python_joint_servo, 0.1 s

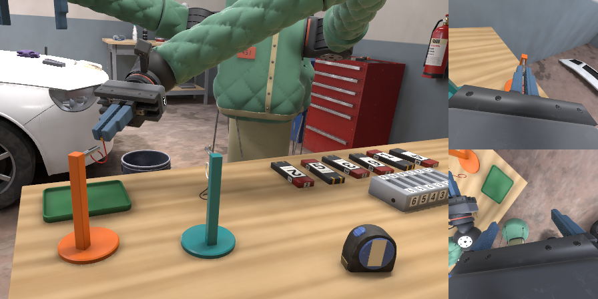R joints 115 52 -100 94 -75 98 -139, 807 -353 325, 0 0 -100, 0 -100 0, 110. L joints 111 7 -124 95 -149 66 -64, 936 -140 173, 94 -2 -34, -2 -100 0, 5. Torso joints 620. Camera 1415 145 340, -93 -18 -33, -22 97 6
right.servo_j([2.001, 0.913, -1.753, 1.642, -1.307, 1.708, -2.418])
right.gripper.move(0.110)
left.servo_j([1.938, 0.129, -2.161, 1.651, -2.605, 1.160, -1.114])
left.gripper.move(0.005)
torso.move(0.620)

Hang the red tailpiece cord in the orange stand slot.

left.servo_j([1.938, 0.131, -2.161, 1.647, -2.609, 1.148, -1.120])
left.gripper.move(0.006)
